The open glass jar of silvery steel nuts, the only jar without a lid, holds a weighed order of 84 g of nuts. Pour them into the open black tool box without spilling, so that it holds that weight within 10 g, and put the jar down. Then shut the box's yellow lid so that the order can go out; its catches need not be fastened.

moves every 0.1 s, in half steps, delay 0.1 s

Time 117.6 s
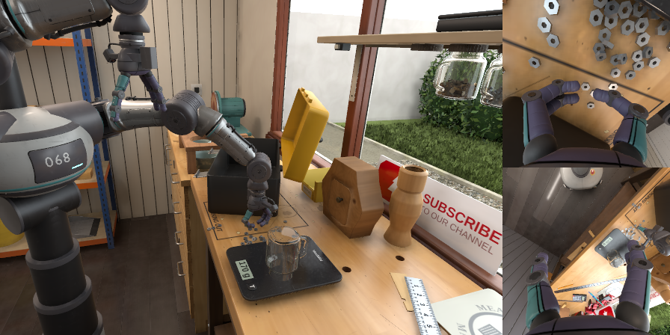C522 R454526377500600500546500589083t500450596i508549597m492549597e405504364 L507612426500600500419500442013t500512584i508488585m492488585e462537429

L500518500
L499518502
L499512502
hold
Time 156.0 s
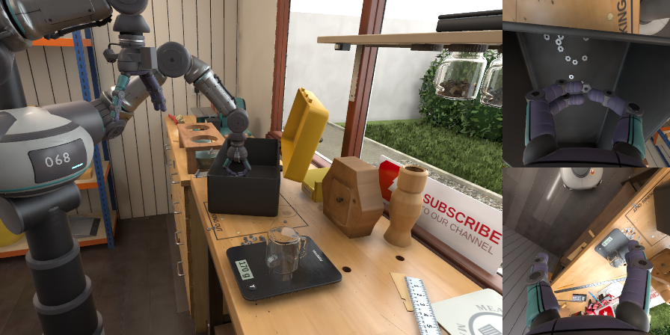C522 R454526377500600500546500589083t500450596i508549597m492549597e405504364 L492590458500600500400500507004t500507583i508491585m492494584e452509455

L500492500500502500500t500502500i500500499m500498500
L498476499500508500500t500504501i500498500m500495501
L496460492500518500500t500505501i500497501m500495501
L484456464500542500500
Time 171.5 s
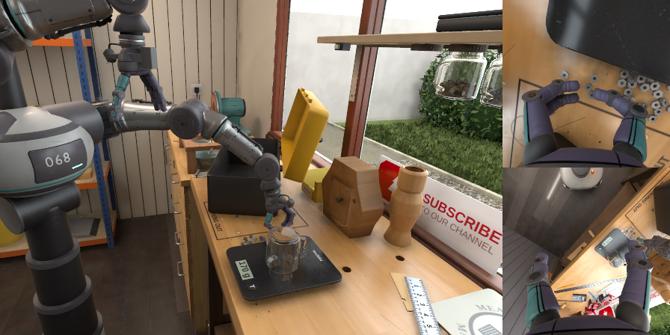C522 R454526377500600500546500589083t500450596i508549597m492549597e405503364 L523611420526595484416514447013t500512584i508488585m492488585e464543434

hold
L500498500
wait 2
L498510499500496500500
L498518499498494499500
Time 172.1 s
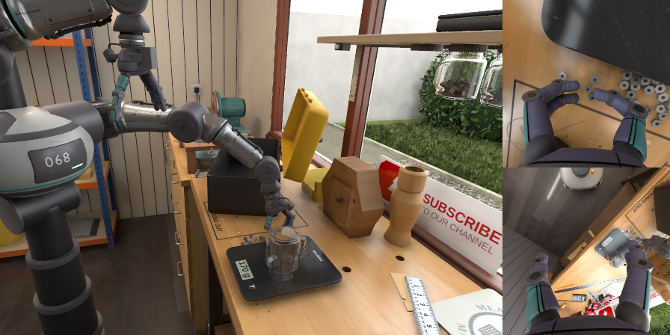C522 R454526377500600500546500589083t500450596i508549597m492549597e405504364 L523612420526595484417514447013t500512584i508488585m492488585e464544434

L500516500
L500512500
hold
hold
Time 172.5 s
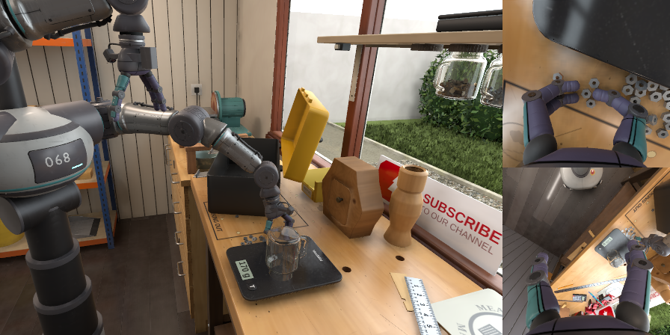C522 R454526377500600500546500589083t500450596i508549597m492549597e405503364 L523615420527595484418514444013t500512584i508488585m492488585e464546434

Lt500499501i500502500m500502500
Lt500496501i500505500m500505500
hold
Lt500499500i500502499m500501500
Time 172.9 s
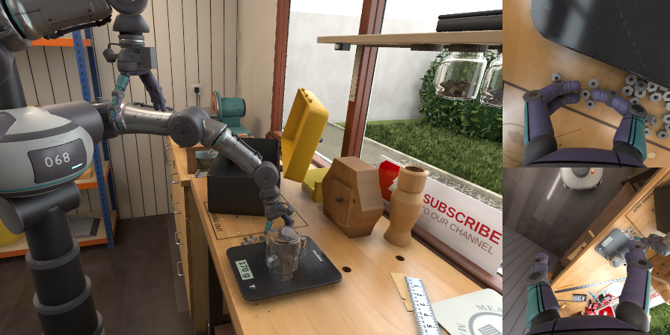C522 R454526377500600500546500589083t500450596i508549597m492549597e405503364 L523615420527595484418514444009t500510583i508490585m492490585e464547434

Lt500499499i500501498m500501499
Li500501499
hold
hold
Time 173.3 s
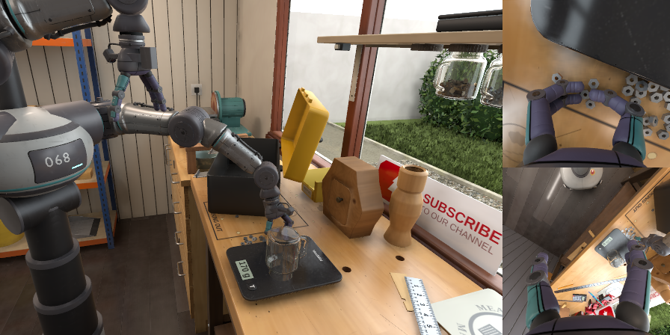C522 R454526377500600500546500589083t500450596i508549597m492549597e405504364 L523615420527595484418514444005t500508583i508493584m492491584e464547434

hold
L500498500m500502500
L500494500
L500490500
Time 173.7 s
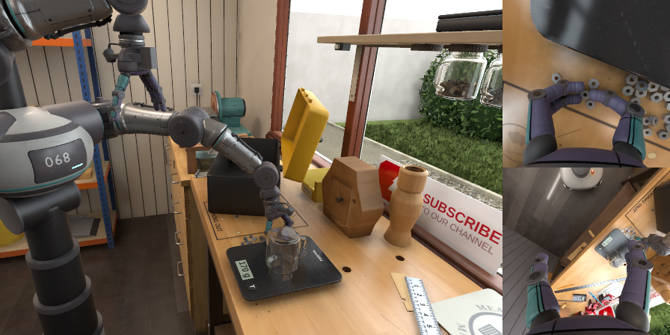C522 R454526377500600500546500589083t500450596i508549597m492549597e405504364 L523615420527595484418514445005t500508583i508493584m492491584e464547434

L496484502502500501500t500499500
L482456514504500505500t500500501m500501500
L470426525506500509500t500499500
L462414532506500512500i500501500m500502499
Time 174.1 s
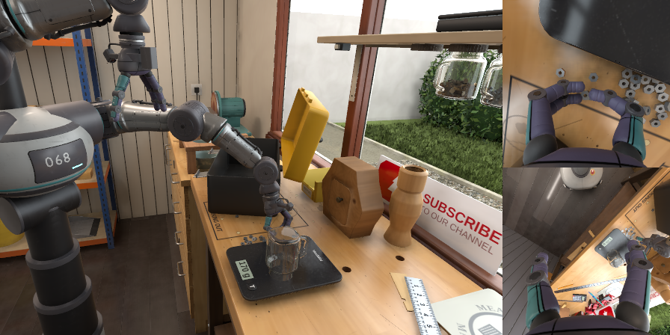C522 R454526377500600500546500589083t500450596i508549597m492549597e405504364 L522610421525596486418514445005t500508584i508493584m492491585e464540434

L460414533508502513500t500498499
L460416535508502513500
L461420541508500513500i500501500
L461434555507500515500t500500501i500500501m500501500
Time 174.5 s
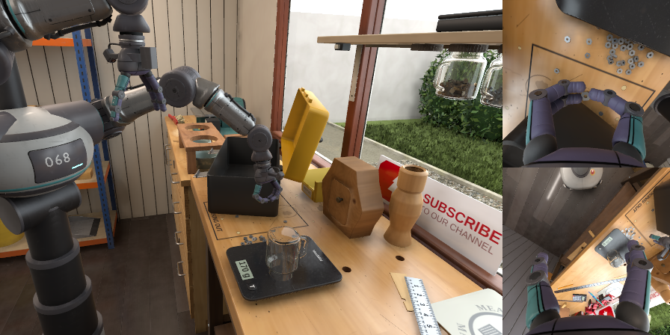C522 R454526377500600500546500589083t500450596i508549597m492549597e405504364 L513592428517598491416509446004t500508584i508494584m492492585e458521437

L461452573507502515500t500499499i500501500m500502499
L463474584508502513500t500498499
L467494587508500513500t500499500i500499500m500502500
L472518581507500510500t500499500m500503500
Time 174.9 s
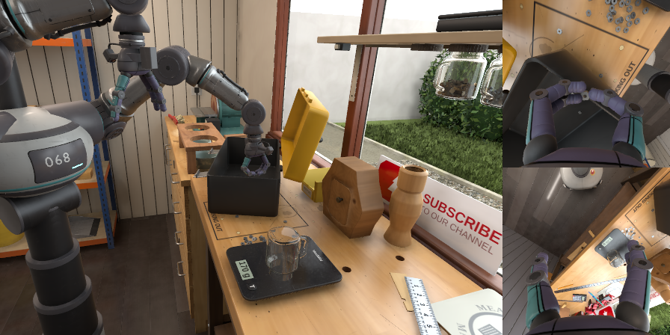C522 R454526377500600500546500589083t500450596i508549597m492549597e405504364 L505581443506600496415503447004t500508584i508495584m492492585e453511443

L477538567504500508500
L487542540502500504500
L495536514m500503498
L499522502t500498499
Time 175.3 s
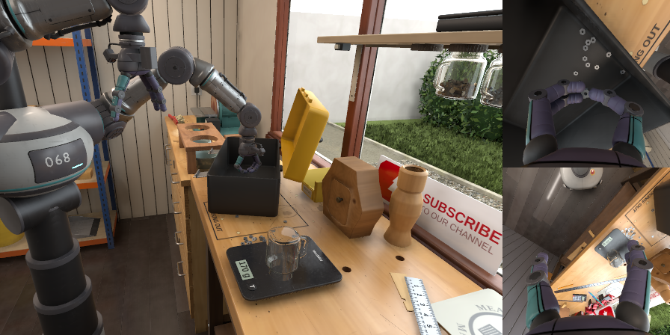C522 R454526377500600500546500589083t500450596i508549597m492549597e405504364 L500587457500600499415500447004t500508584i508493585m492492586e455512450

Lm500504498
hold
Lt500497499
Lm500504498
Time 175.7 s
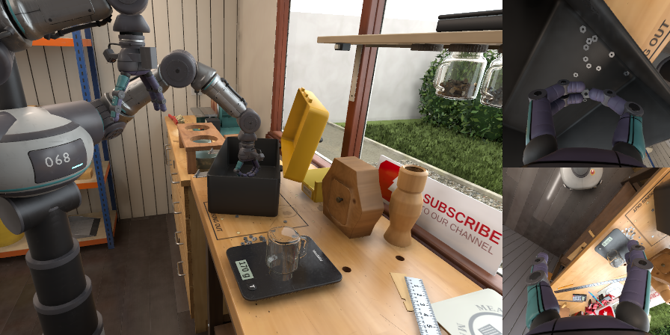C522 R454526377500600500546500589083t500450596i508549597m492549597e405504364 L500590458501600500415500447004t500508584i508493585m492492585e455514451

hold
hold
Lt500497498m500505497
hold
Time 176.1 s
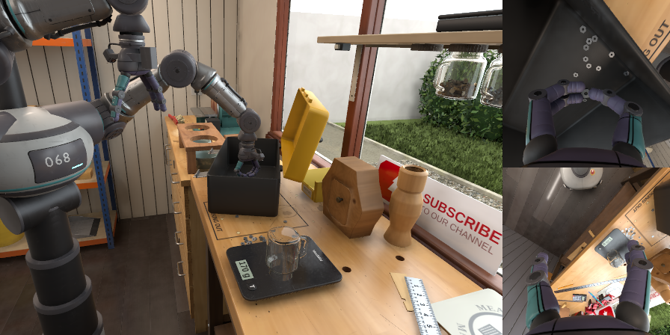C522 R454526377500600500546500589083t500450596i508549597m492549597e405504364 L500590458501600500415500447004t500508585i508493585m492492586e456514450

hold
Lt500496497
Lm500505497
Lt500500497i500497500m500502497
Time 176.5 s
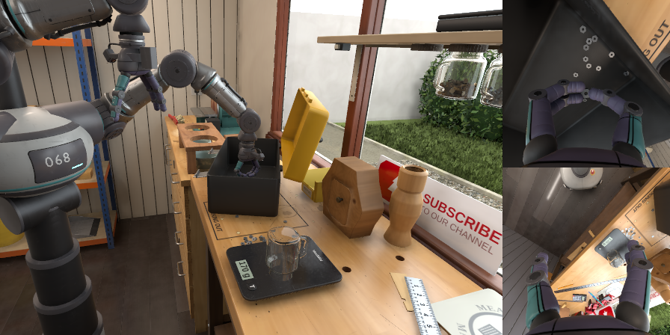C522 R454526377500600500546500589083t500450596i508549597m492549597e405504364 L500590458501600500415500447004t500508585i508493585m492493585e455514450

L500496500t500503498i500495500m500499497
L500488500t500504498m500499497
L500472500498502499500m500498498
L506458485498504496500t500502500m500497500
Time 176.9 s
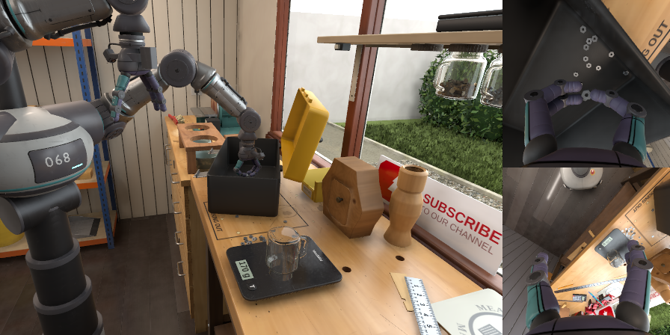C522 R454526377500600500546500589083t500450596i508549597m492549597e405504364 L500590458500600500415500447007t500510583i508490585m492492584e455513450

L521454456496506492500t500501501m500497502
L536462432494506491500
L545480419494508491500
L550494413493508490500t500500501
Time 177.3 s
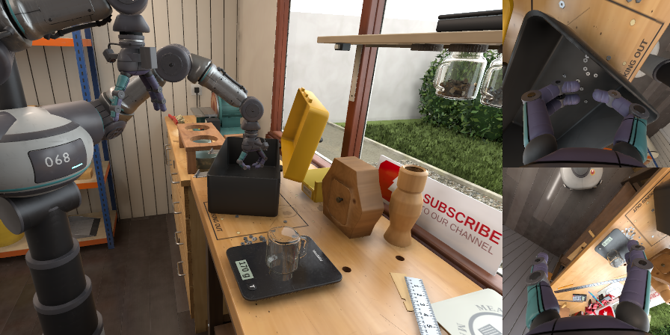C522 R454526377500600500546500589083t500450596i508549597m492549597e405503364 L504580449505600497413503450012t500512583i508488585m492489584e453511447

L549500410493508490500
L547510413493508490500
L541530421494508491500
L533554440496506492500
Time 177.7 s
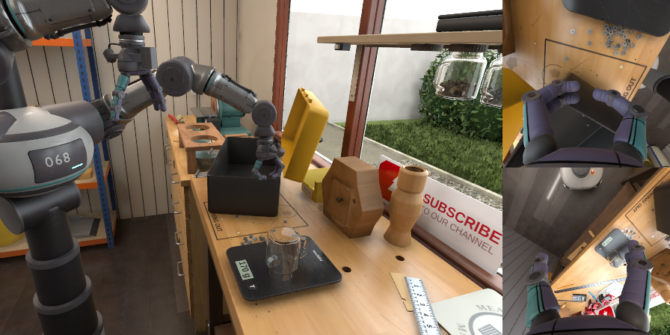C522 R454526377500600500546500589083t500450596i508549597m492549597e405503364 L514580432511599492411506455013t500512584i508488585m492489584e458519439

L519578467496504495500
L506594487
L502598497497502498500
L500586500
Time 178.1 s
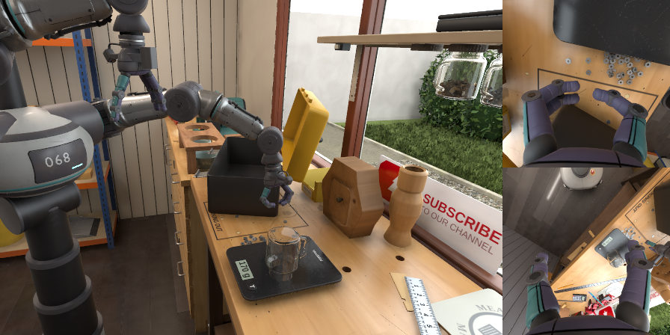C522 R454526377500600500546500589083t500450596i508549597m492549597e405503364 L520594421515598488410509458013t500512584i508488585m492489584e462533435

L499564502
L499540502
hold
L500502500
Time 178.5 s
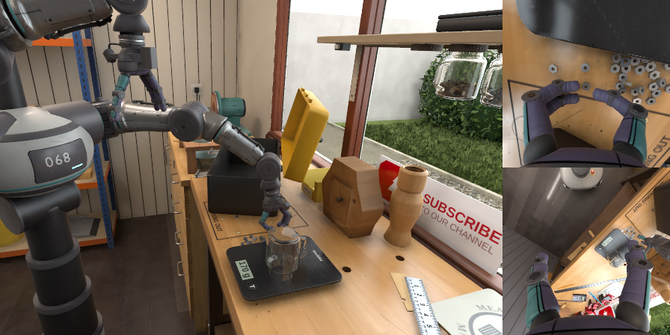C522 R454526377500600500546500589083t500450596i508549597m492549597e405504364 L520611421516598487409509459013t500512584i508488585m492489584e464544435

hold
hold
L500510500500502500500
L500518500
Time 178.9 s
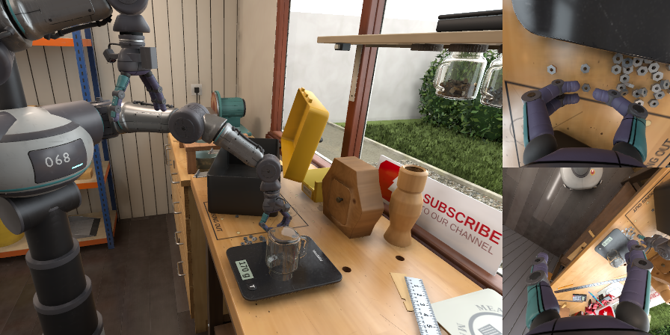C522 R454526377500600500546500589083t500450596i508549597m492549597e405504364 L520612421516598487409509459013t500512584i508488585m492489584e464545435

L500518500500502500500
L500512500
hold
hold
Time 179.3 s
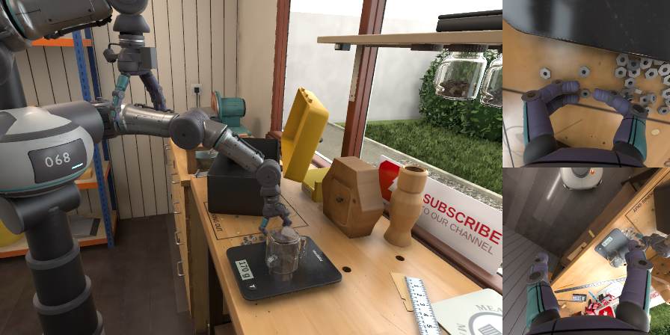C522 R454526377500600500546500589083t500450596i508549597m492549597e405504364 L520615421516598487409509460012t500512584i508488585m492489584e464548435

Lt500499500i500502500m500501500
Lt500495500i500505500m500505500
hold
Lt500499500i500501500m500501500
Lt500499499i500501499m500501499
Li500501499
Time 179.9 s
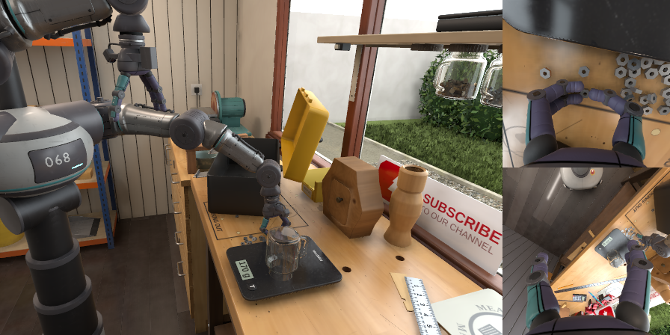C522 R454526377500600500546500589083t500450596i508549597m492549597e405504364 L520615421516598487409509460005t500508584i508492585m492492585e464548435

L500500500
Lm500501500
Lt500499501i500501501m500502501
Lt500499500i500501500m500501500
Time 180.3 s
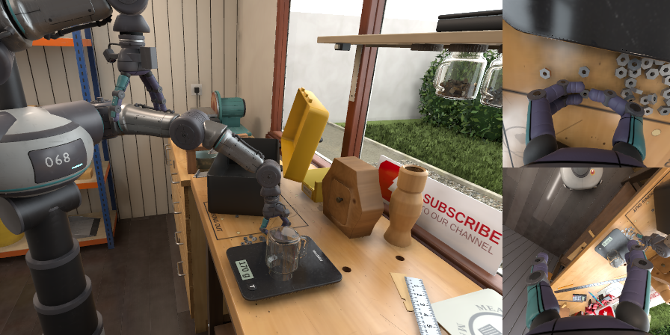C522 R454526377500600500546500589083t500450596i508549597m492549597e405504364 L520615421516598487409509460005t500508583i508493584m492492584e464549435

hold
L500498500t500498499
L500496500i500501500m500501500
L500490500
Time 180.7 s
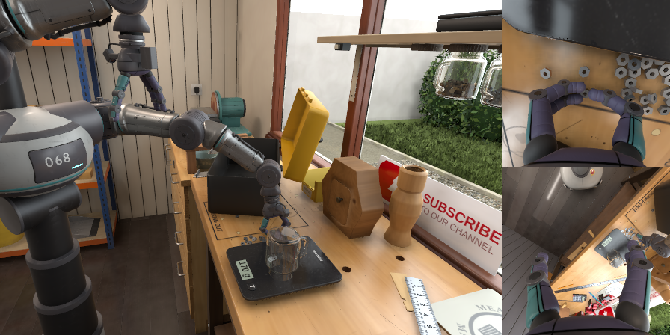C522 R454526377500600500546500589083t500450596i508549597m492549597e405504364 L520615421516598487409509460004t500508584i508494584m492492584e464549435

L496482502
L485456511503500502500t500501501i500500501m500501500
L472428522505500506500t500500501i500499501m500502500
L465414529507500507500m500503500
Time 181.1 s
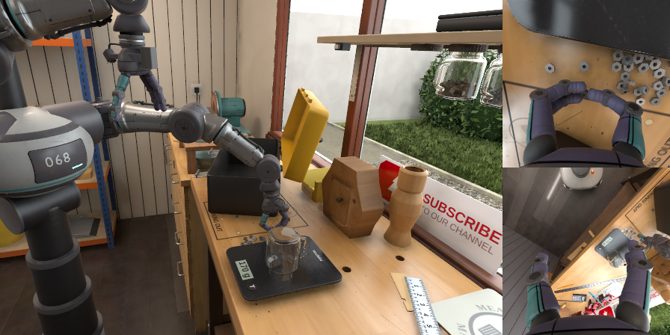C522 R454526377500600500546500589083t500450596i508549597m492549597e405504364 L519610422515598488409509460003t500507583i508494584m492492585e464542435

L464412531507500507500m500503499
L464414533507502507500m500503499
L465420539506502509500
L472444539504500508500
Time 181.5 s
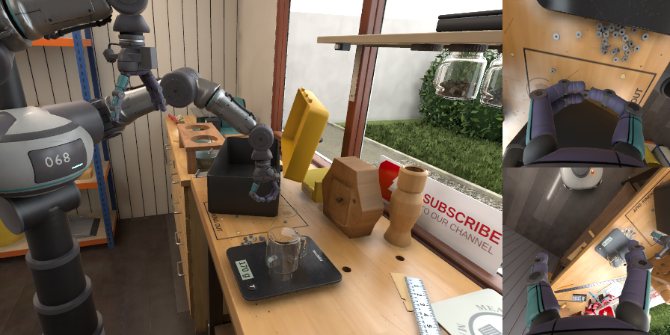C522 R454526377500600500546500589083t500450596i508549597m492549597e405504364 L512594428510599492408506461003t500508585i508494585m492493585e459521437

L485476524
hold
Lt500498499m500502498
L500500500
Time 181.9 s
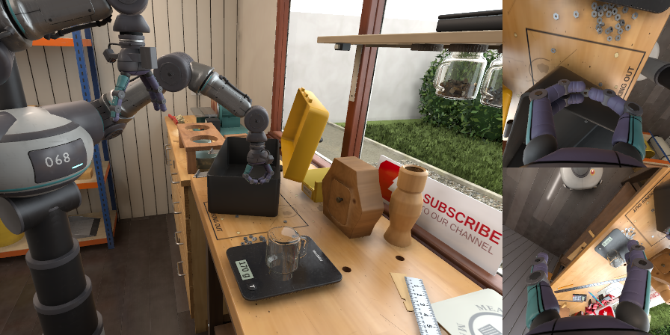C522 R454526377500600500546500589083t500450596i508549597m492549597e405504364 L508584434506600494408504461003t500508585i508494585m492493585e456515440

hold
Lm500503499
L499498502
L497490508
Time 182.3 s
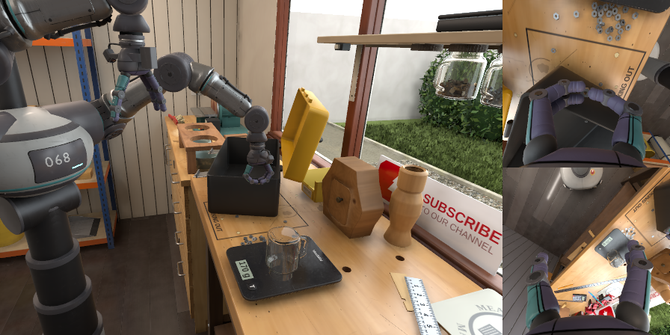C522 R454526377500600500546500589083t500450596i508549597m492549597e405504364 L508584434506600494408504461003t500508585i508494585m492493585e456515440

L492484519502500501500t500498498
L485484541502500504500
L479486561504500505500m500503498
L476492576505500506500
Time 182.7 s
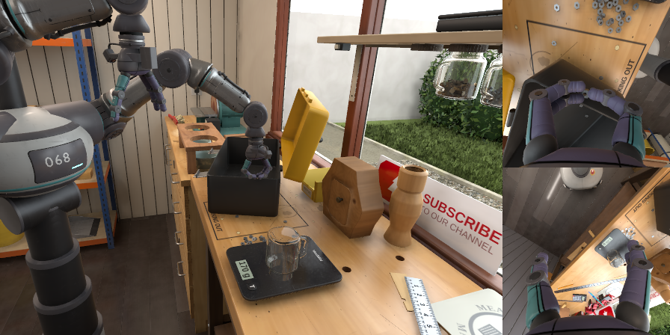C522 R454526377500600500546500589083t500450596i508549597m492549597e405504364 L506582437506600495408503461003t500508584i508494585m492493585e455513443

L473504579505500506500
L479526564505500506500t500498499
L486544544
L491542523
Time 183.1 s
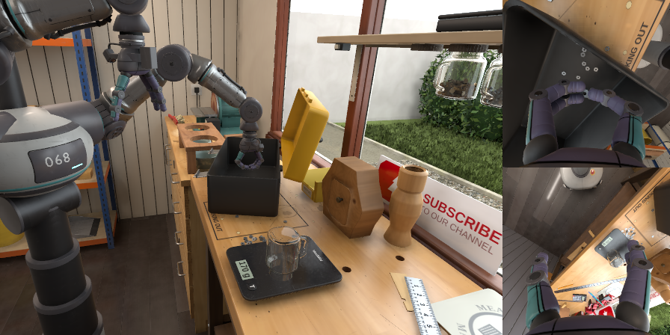C522 R454526377500600500546500589083t500450596i508549597m492549597e405503364 L501583455501600499408500461003t500507584i508494585m492493585e453511450

L495530507
L498516499
Lt500497499m500503497
hold
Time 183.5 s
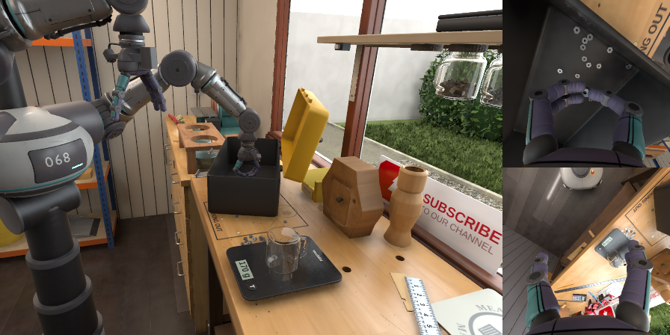C522 R454526377500600500546500589083t500450596i508549597m492549597e405504364 L500590457500600500408500461003t500507584i508494585m492493585e455514452

hold
Lt500499499i500499500m500502498
Lt500503498i500495500m500499498
Lt500505499m500496500
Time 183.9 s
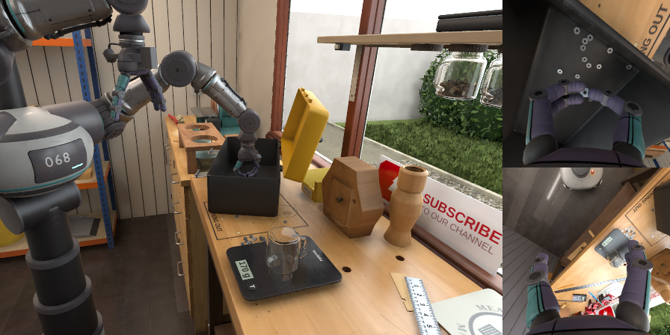C522 R454526377500600500546500589083t500450596i508549597m492549597e405504364 L500590457500600499408500461002t500507584i508493585m492494584e455514452

Lm500494501
Lt500503501m500495502
Lt500502501
Lm500499501
